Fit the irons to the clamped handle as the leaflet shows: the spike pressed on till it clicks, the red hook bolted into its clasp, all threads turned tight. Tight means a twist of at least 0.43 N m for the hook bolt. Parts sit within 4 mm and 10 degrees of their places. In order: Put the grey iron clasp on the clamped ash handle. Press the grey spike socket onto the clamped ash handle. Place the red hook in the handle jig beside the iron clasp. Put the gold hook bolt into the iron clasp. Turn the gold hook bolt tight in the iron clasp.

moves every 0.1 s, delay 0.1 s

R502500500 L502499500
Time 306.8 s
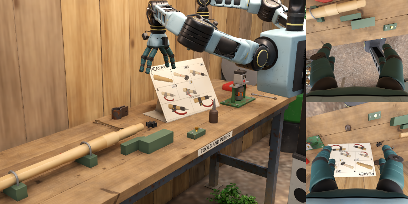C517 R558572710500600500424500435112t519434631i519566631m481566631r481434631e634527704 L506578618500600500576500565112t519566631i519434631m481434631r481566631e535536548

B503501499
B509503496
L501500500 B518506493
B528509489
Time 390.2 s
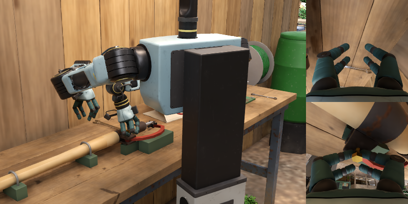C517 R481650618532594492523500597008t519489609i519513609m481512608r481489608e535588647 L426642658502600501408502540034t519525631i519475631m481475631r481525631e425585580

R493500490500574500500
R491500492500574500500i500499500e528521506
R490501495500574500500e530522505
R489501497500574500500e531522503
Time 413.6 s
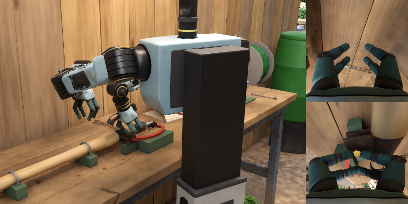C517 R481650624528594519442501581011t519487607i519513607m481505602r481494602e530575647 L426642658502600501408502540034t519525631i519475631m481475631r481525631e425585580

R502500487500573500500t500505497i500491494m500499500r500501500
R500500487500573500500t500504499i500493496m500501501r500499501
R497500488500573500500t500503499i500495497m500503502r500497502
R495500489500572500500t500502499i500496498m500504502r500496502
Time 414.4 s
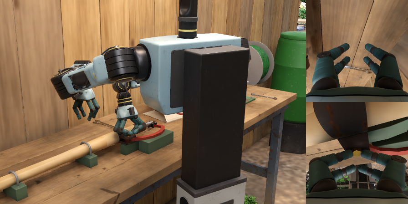C517 R479650615516594471587500549013t519485609i519515609m481510607r481489607e542585654 L426642658502600501408502540034t519525631i519475631m481475631r481525631e425585580

R489500500500573500500t500504498i500494497m500498499r500502499
R490500503499573500500i500495497
R490500505499573500500t500503498m500500499
R492500507499573500500t500501500i500498499m500503502r500497502
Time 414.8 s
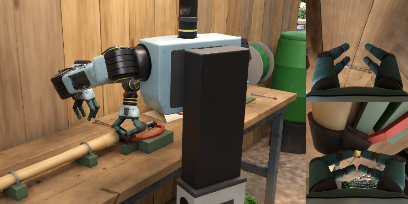C517 R474650615489594469594500467012t519486609i519514609m481509607r481490607e551588658 L426642658502600501408502540034t519525631i519475631m481475631r481525631e425585580

R494499508500573501500i500499499m500504502r500496502
R496500509500573501500m500503502r500497502
R498500510500573501500t500502499i500497498m500499500r500500499
R500500511500573501500t500504498i500494497m500497498r500503498
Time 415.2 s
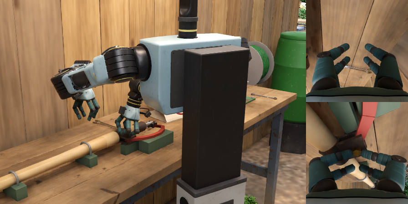C517 R471650618469594488538500408014t519485609i519515609m481512608r481488608e556592658 L426642658502600501408502540034t519525631i519475631m481475631r481525631e425585580

R503500511500571501500t500504497i500494496m500496497r500504497
R504500509500564501500r500503498
R505500507501553500500t500504498i500495497m500499499r500501500
R504499504501534500500t500503499m500500501
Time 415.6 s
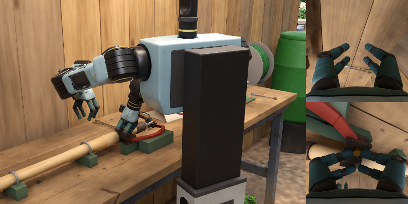C517 R471650623469594513459499409012t519486609i519514609m481509606r481491606e554599653 L426642658502600501408502540034t519525631i519475631m481475631r481525631e425585580

Ri500496498m500501501r500499501
Rt500502499i500497498
R502500499500502500500m500502501r500498501
Ri500498498m500502501
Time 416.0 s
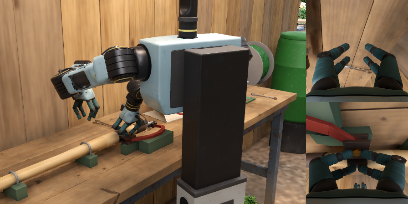C517 R471650624474594522434500424013t519485609i519514609m481509606r481490606e552602649 L426642658502600501408502540034t519525631i519475631m481475631r481525631e425585580

Rm500502501r500498501
Ri500497498
Rt500501499i500498499m500500501r500500501
R501499499500500499500t500500501i500499500m500499500r500501500
R500499498500492499500t500498500i500502500m500501499r500499499
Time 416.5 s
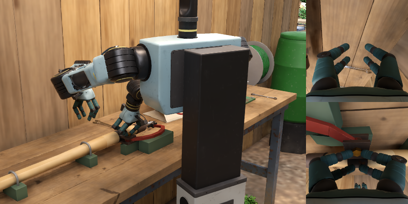C517 R472650624475594522434500425014t519485609i519515609m481511608r481489608e552602649 L426642658502600501408502540034t519525631i519475631m481475631r481525631e425585580

R499498496500478500500t500496500i500504500m500504499r500496499
R498499494500460501500t500494499i500507500m500508500r500492500
R498499491500443501500t500494499i500504500m500508501r500493501
R499499489500432500500t500498500m500506502r500495502
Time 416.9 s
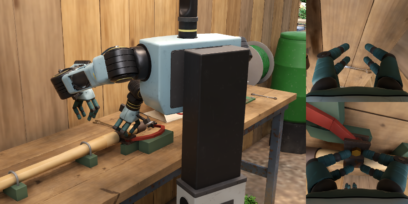C517 R471650623470594514458500409023t519480609i519520609m481516607r481484607e553600651 L426642657502600501408502540034t519525631i519475631m481475631r481525631e425585580

R501499488500427500500r500497501
R504499488500426500500r500498501
R506499488499425501500
R508499490499425501500
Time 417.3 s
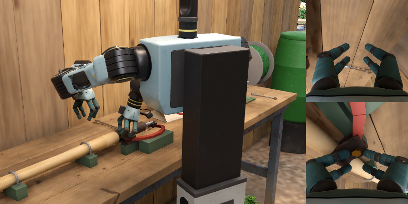C517 R471650618470595488539501408025t519479609i519520609m481520609r481480608e556594657 L426642658502600501408502540034t519525631i519475631m481475631r481525631e425585580

R510499491499425500500
R511499493499425500500
R512498495499424500500
R513499498499424500500
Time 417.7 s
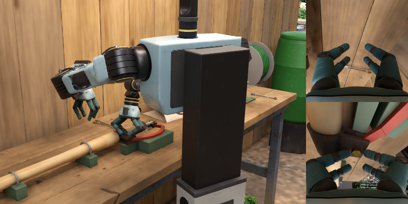C517 R474650615490594468595500470025t519479609i519520609m481520609r481480609e552588658 L426642658502600501408502540034t519525631i519475631m481475631r481525631e425585580

R513499501499424500500
R513499503500424500500
R512499506500424500500
R510499508500425500500
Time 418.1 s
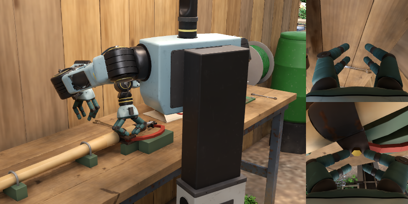C517 R479650616518594472584500555025t519479609i519520609m481520609r481480609e542585654 L426642658502600501408502540034t519525631i519475631m481475631r481525631e425585580

R508499510500425500500
R506499511500425500500
R503499512500425500500
R500499512500425500500
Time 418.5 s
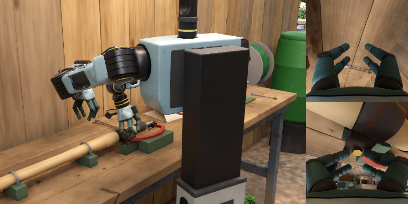C517 R482650620533594496512500599025t519479609i519520609m481520609r481480609e533580649 L426642658502600501408502540034t519525631i519475631m481475631r481525631e425585580

R498500512500425500500
R495500511500424500500
R493500510500425500500
R492500507500430500500
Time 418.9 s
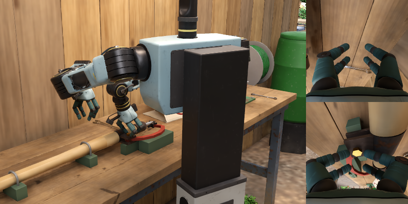C517 R480650624524594523431500573025t519479609i519520609m481520609r481480609e530575648 L426642658502600501408502540034t519525631i519475631m481475631r481525631e425585580

R493500504500439500500
R495500502500456500500
R498500500500475499500
R499500500
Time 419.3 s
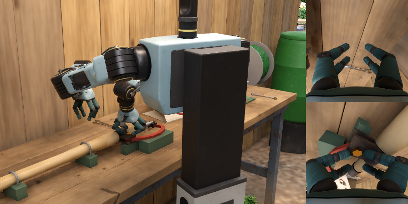C517 R477650626505594533401500515025t519479609i519520609m481520609r481480609e531569650 L426642658502600501408502540034t519525631i519475631m481475631r481525631e425585580

R500500499500497500500
hold
Ri500501501
R502500500t500505500i500496501m500495500r500505500
R502500500500501500500
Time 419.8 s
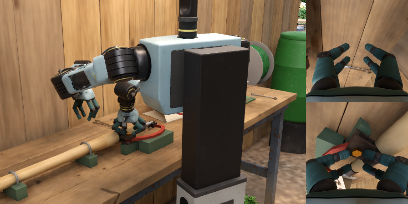C517 R476650626504594533400500510025t519479609i519520609m481520609r481480609e531568650 L426642658502600501408502540034t519525631i519475631m481475631r481525631e425585580

R502500500500502500500t500505500i500495500m500495500
Rt500501500i500499500m500499500r500501500
R502500500501503500500t500508495i500488493m500488493r500511493
R504500499501514500500t500513490i500481485m500481485r500519485
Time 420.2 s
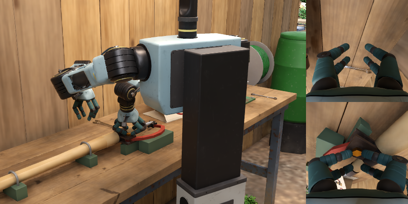C517 R477650626504594533401500511016t519484609i519516609m481515609r481484609e531568650 L426642658502600501408502540034t519525631i519475631m481475631r481525631e425585580

R506500498500529500500t500512490i500482484m500483485r500517485
R509500496500548500500t500510494i500485489m500493495r500508496e497517493
R510500493500562500500t500506499i500489494m500498501r500502502
R510502491501571500500t500502501i500496500m500502504r500498504
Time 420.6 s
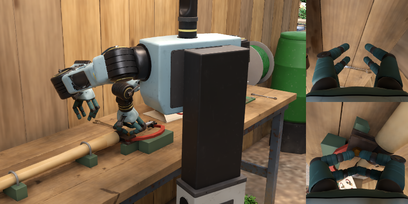C517 R478650626513594531407500538008t519488606i519512606m481505602r481495602e530570649 L426642658502600501408502540034t519525631i519475631m481475631r481525631e425585580

R509502489501574500500t500501501i500497500m500503503r500497503
R507503488501575500500t500500501i500498500m500504502r500496502
R504503487500575499500
R502503486500576499500i500499500m500503501r500497501
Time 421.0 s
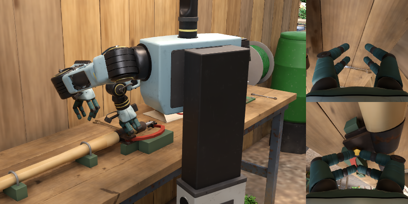C517 R481650622531594511465500594008t519488607i519512607m481508606r481492606e531577648 L426642658502600501408502540034t519525631i519475631m481475631r481525631e426585580

R499503486500576499500t500499501i500500501m500502501r500498501
R496503488500576499500m500502501
R494503489500576499500t500498502i500500502r500498502
R492503491500576499500m500502501
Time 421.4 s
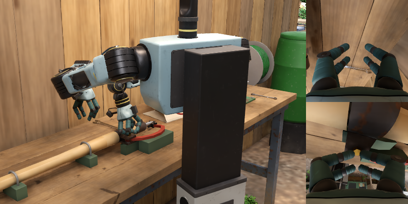C517 R481650618529594483549500587009t519488607i519513607m481511607r481489607e536582651 L426642658502600501408502540034t519525631i519475631m481475631r481525631e426585580

R491502493499576500500t500500501m500500501r500500501
R490502495499576500500i500499501m500499500r500501499
R489502498499575500500t500501500e532515511
R489502501499576500500
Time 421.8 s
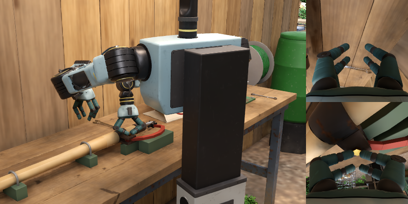C517 R477650615506595468598500518009t518487608i519512607m481512608r481488608e545585656 L426642658502600501408502540034t519525631i519475631m481475631r481525631e425585580

R490502503499576501500i500500502
R491502506499576501500
R492502507499576501500i500501502m500501500r500499501
R495502509499576501500
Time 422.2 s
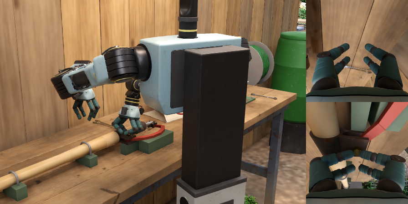C517 R472650616479595476577501436009t518487608i519512607m481511608r481489607e554589659 L426642658502600501408502540034t519525631i519475631m481475631r481525631e425585580

R497502510499576501500
R500502511500576502500
R502502511500574502500
R503502509501566502500i500500502m500499500r500501500
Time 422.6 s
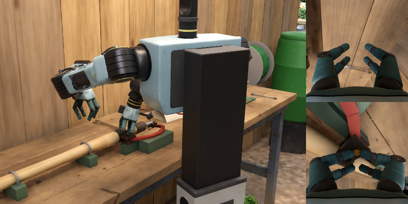C517 R470650620468595500501500400010t518487608i519512607m481512608r481488608e556595656 L426642658502600501408502540034t519525631i519475631m481475631r481525631e425585580

R504502508501555501500r500501499
R504502505501536501500
R502502502501519501500
hold
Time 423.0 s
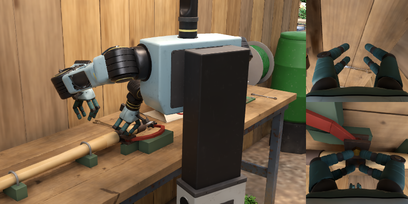C517 R471650624474594520439500420010t518487608i519512607m481511608r481489608e552601650 L426642658502600501408502540034t519525631i519475631m481475631r481525631e426585580

R501502500i500501502m500501500r500499501
hold
hold
R501501500500500500500t500501500i500500501
R500501499500498499500t500499500i500499500m500499500r500501499
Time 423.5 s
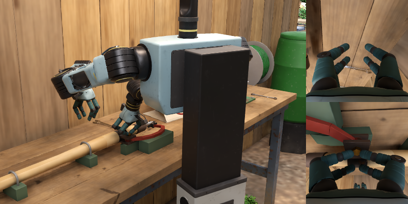C517 R472650624475594522435500424010t518487608i519513607m481512608r481488608e552602649 L426642658502600501408502540034t519525631i519475631m481475631r481525631e426585580

R499500498500487500500t500498500i500502500m500502500r500498499
R498500496501473501500t500496500i500505500m500504500r500496499
R498499493501455501500t500493500i500508501m500508500r500493500
R498499491500443501500t500493501i500507501m500507501r500493501e512480521
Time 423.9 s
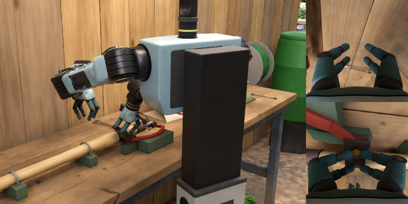C517 R471650623472594517449500414016t518484608i519515607m481514608r481486607e553601651 L426642658502600501408502540034t519525631i519475631m481475631r481525631e426585580

R500499489500436501500t500496501
R501499489499433501500t500500501i500502501r500497501
R503499489499432500500t500501500
R505499489499432500500i500500501r500499501
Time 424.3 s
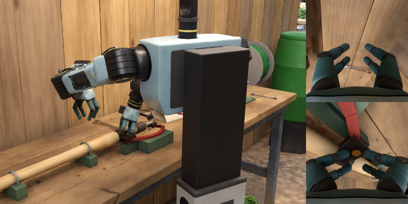C517 R471650619467594494520501402026t518479609i519521608m481520609r481480608e556594657 L426642658502600501408502540034t519525631i519475631m481475631r481525631e425585580

R507499490499432500500
R509499492499432501500
R510498494499432501500
R511499495499432501500
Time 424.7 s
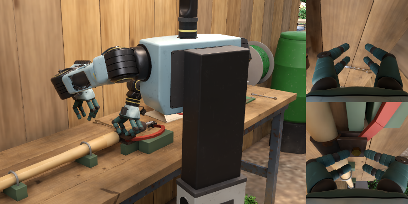C517 R473650616482594472583500445025t518479609i519521609m481520609r481480609e554589659 L426642658502600501408502540034t519525631i519475631m481475631r481525631e425585580

R512499497500432500500
R512500498500432500500
R512500501500432500500
R511500503500433500500
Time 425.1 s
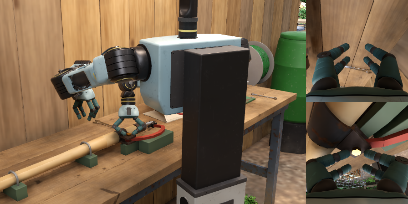C517 R477650615507594467598500520025t518479609i519521609m481520609r481480609e547586657 L426642658502600501408502540034t519525631i519475631m481475631r481525631e425585580

R510500505500440500500
R508500505500451500500
R505500503500469500500
hold
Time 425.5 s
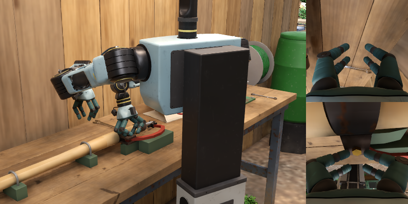C517 R480650617526594478565500576025t518479609i519520609m481520609r481480609e538583652 L426642658502600501408502540034t519525631i519475631m481475631r481525631e425585580

R502500500500495500500
hold
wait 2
R501500500500501500500t500505500i500495500m500495500r500505500
hold
